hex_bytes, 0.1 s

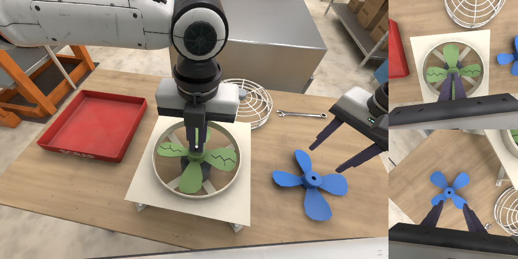R 329 388 211, 0 100 2, -55 -1 83, 61. L 6 350 218, 0 100 0, 99 0 -14, 7. Base. Head -4 53. Camera 490, 0 80 60, 100 0 0

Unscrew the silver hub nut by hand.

84E7C08198077F279F851800800800800800800F1C800800800800800
